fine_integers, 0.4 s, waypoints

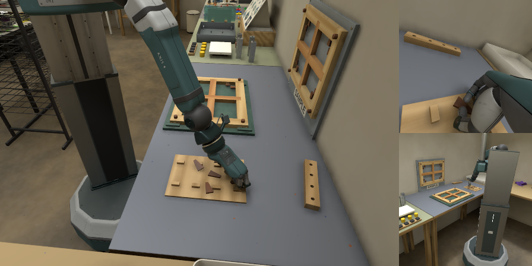R 634 338 803, -4 23 -97, 98 19 1, 5, tips 18 31 107, 18 57 108, 6 44 65. Base. Camera 1019 25 1366, -71 34 -62, 43 90 1
63416,33811,80317,-18757,-22840,-2282,508,1758,3055,10675,1831,5739,10843,632,4386,6485,0,0,0

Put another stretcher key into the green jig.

63452,33872,82755,-18775,-22842,-2273,0,1690,3308,10467,1937,5114,10525,633,4487,6227,32,0,-3
